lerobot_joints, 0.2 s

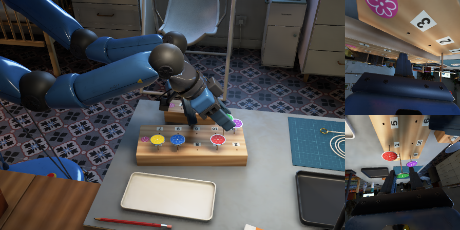R joints -5 59 55 8 -75 -12, 847 -118 121, 60 19 -78, -30 95 0, 36. L joints -12 49 57 37 -75 -51, 756 -63 58, 34 -67 -66, 89 45 0, 0. Torso joints 495. Camera 858 -795 664, -16 77 -62, 98 19 -2
{"right_j1.pos": -4.9, "right_j2.pos": 58.7, "right_j3.pos": 54.6, "right_j4.pos": 8.3, "right_j5.pos": -75.1, "right_j6.pos": -11.9, "right_grip.pos": 39, "left_j1.pos": -12.2, "left_j2.pos": 49.3, "left_j3.pos": 57.4, "left_j4.pos": 37.1, "left_j5.pos": -74.7, "left_j6.pos": -50.6, "left_grip.pos": 0, "t1.pos": 495.0}

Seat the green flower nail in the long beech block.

{"right_j1.pos": -4.0, "right_j2.pos": 63.1, "right_j3.pos": 45.6, "right_j4.pos": 9.1, "right_j5.pos": -70.5, "right_j6.pos": -13.5, "right_grip.pos": 1, "left_j1.pos": -12.3, "left_j2.pos": 49.5, "left_j3.pos": 56.7, "left_j4.pos": 36.9, "left_j5.pos": -74.6, "left_j6.pos": -50.7, "left_grip.pos": 0, "t1.pos": 494.8}
